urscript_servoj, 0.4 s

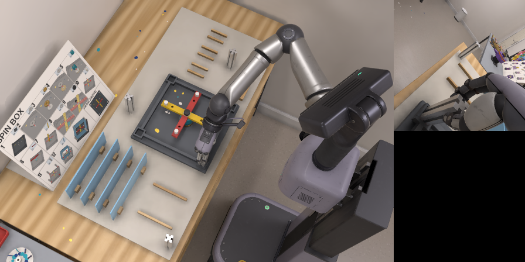R joints 102 48 61 122 -75 -32 -29, 375 3 118, 1 4 -100, 2 100 4, 18, tips 12 24 104, 20 55 105, 6 55 104, -9 36 47. Torso joints 797. Base. Camera 227 587 1608, 13 -40 -91, -90 -43 6
servoj([1.7844, 0.8350, 1.0578, 2.1254, -1.3091, -0.5550, -0.5076])
rq_move(198)
set_thumb([0.012, 0.024, 0.104])
set_index([0.020, 0.055, 0.105])
set_middle([0.006, 0.055, 0.104])
set_ring([-0.009, 0.036, 0.047])
set_torso([0.797])
set_base([0.000, 0.000, 0.0000])

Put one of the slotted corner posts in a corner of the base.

servoj([1.7793, 0.8070, 1.0639, 2.0979, -1.2855, -0.5751, -0.5071])
rq_move(244)
set_thumb([0.015, 0.044, 0.097])
set_index([0.019, 0.045, 0.102])
set_middle([0.005, 0.046, 0.101])
set_ring([-0.008, 0.035, 0.047])
set_base([0.000, 0.000, 0.0001])
